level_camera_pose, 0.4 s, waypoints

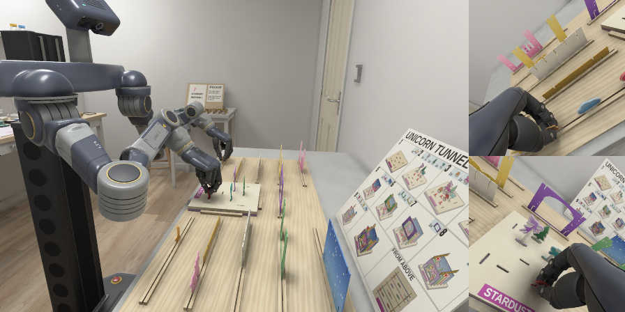R -72 346 783, 6 100 1, 98 -5 -16, 0, tips 15 40 124, 24 52 126, 7 53 125, -10 42 56, -22 41 51. L -44 359 1148, 7 100 -1, -99 7 15, 0, tips 15 -39 125, 24 -53 126, 7 -54 126, -10 -40 66, -22 -39 60. Base. Camera 1197, 0 29 96, 100 -1 0
R482586446506600501598495484000t500500500i500500500m500500500r500500500l500500500 L489590537507600499401507515000t500500500i500500500m500500500r500500500l500500500 B500500500

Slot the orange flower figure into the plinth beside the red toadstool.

R482587446t502513495i498494497m499493497 Lt502488495i498505497m499504497r500500497l501500497
